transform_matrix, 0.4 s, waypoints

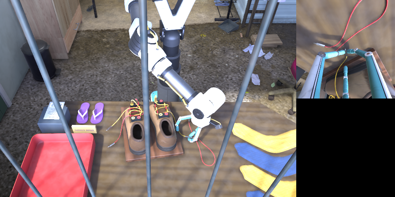R 602 -31 817, -14 -19 -97, 38 -92 12, 40, tips 0 -8 200, 10 4 200, -52 30 200. Base. Camera 1298 -304 1835, -69 8 -72, 14 99 -2
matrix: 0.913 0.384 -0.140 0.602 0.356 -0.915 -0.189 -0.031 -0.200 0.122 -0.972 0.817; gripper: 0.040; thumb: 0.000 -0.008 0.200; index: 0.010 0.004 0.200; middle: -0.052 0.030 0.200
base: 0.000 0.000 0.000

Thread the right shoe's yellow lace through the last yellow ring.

matrix: 0.913 0.385 -0.133 0.602 0.359 -0.915 -0.182 -0.031 -0.192 0.118 -0.974 0.814; gripper: 0.036; thumb: 0.000 -0.019 0.199; index: 0.016 0.009 0.200; middle: -0.034 0.020 0.199
